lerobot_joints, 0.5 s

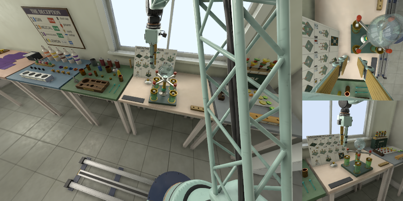R joints -27 38 78 0 66 120, 803 402 249, -2 -1 -100, -100 5 2, 42. Torso joints 32. Base. Camera 56 229 659, 64 16 -75, 25 -97 0
{"j1.pos": -27.5, "j2.pos": 37.7, "j3.pos": 77.6, "j4.pos": 0.0, "j5.pos": 65.9, "j6.pos": 120.3, "grip.pos": 24, "t1.pos": 32.3, "forward.pos": 0.0, "left.pos": 0.0, "turn_left.pos": 0.0}

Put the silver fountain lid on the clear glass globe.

{"j1.pos": -29.0, "j2.pos": 46.5, "j3.pos": 73.8, "j4.pos": 0.2, "j5.pos": 60.0, "j6.pos": 121.7, "grip.pos": 24, "t1.pos": 32.3, "forward.pos": 0.0, "left.pos": -0.1, "turn_left.pos": 0.0}
